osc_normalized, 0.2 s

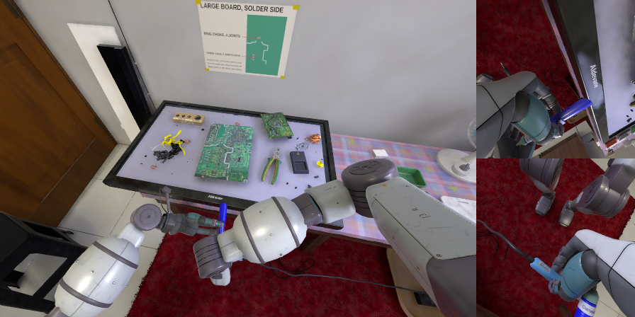R 388 42 522, 64 -9 -77, -76 11 -64, 13, tips 19 42 153, 29 75 154, 5 76 155. L 469 70 612, -8 -100 0, -8 1 100, 19, tips 21 -39 153, 30 -79 154, 6 -76 155. Base. Head 0 52. Camera 231 0 1314, 62 0 -78, 0 -100 0

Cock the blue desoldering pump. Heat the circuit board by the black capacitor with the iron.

[0.000, 0.000, 0.000, 0.000, 0.000, 0.000, 1.00, 0.000, 0.000, 0.000, 0.000, 0.000, 0.000, 0.000, 0.000, 0.000, 0.000, 0.000, 0.000, 0.000, 0.000, 0.000, 0.93, 0.000, 0.000, 0.000, 0.000, 0.000, 0.000, 0.000, 0.000, 0.000, 0.000, 0.000, 0.000, 0.000, 0.000]
